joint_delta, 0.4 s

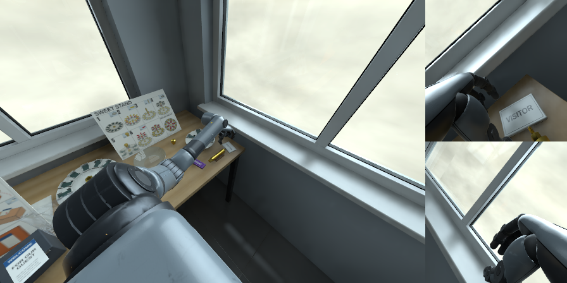R joints 45 114 -52 138 49 -20 59, 547 -252 1139, 36 13 -93, 86 35 38, 30, tips 17 24 123, 26 70 125, 6 70 124, -15 70 121. L joints 22 30 4 72 40 -60 -19, 652 431 833, 4 -1 -100, -98 18 -4, 44, tips 17 -5 121, 27 -87 122, 6 -44 75, -13 -40 66. Torso joints 689. Base. Head 42 44. Camera 111 55 1448, 53 48 -69, 67 -74 0

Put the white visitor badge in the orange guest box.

R500501500501499501501500t500499500i500500501m500500500r500500500 L521486484431502548477501t500500499i500500500m500500500r500500500 B500500500
